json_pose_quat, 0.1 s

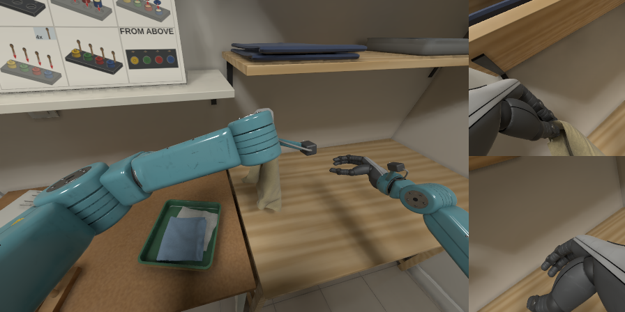R 496 -461 221, 68 60 -43, 66 -75 0, 45, tips 15 17 124, 21 77 125, 4 76 125. L 517 -188 358, 42 -33 -85, -85 20 -49, 0, tips 15 -40 126, 21 -52 126, 4 -48 124. Base. Head -12 38. Camera 161 -18 592, 77 -16 -62, -21 -98 0
{"right": {"position": [0.496, -0.461, 0.221], "rotation": [0.189, -0.791, -0.296, -0.501], "gripper": 0.045, "thumb": [0.015, 0.017, 0.124], "index": [0.021, 0.077, 0.125], "middle": [0.004, 0.076, 0.125]}, "left": {"position": [0.517, -0.188, 0.358], "rotation": [0.072, -0.575, 0.770, -0.267], "gripper": 0.000, "thumb": [0.015, -0.040, 0.126], "index": [0.021, -0.052, 0.126], "middle": [0.004, -0.048, 0.124]}, "base": [0.000, 0.000, 0.000], "head": [-0.209, 0.664]}

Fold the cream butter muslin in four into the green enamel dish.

{"left": {"position": [0.499, -0.184, 0.365], "rotation": [0.070, -0.623, 0.747, -0.222], "thumb": [0.019, -0.076, 0.109], "index": [0.019, -0.028, 0.115], "middle": [0.005, -0.040, 0.119]}, "head": [-0.212, 0.664]}
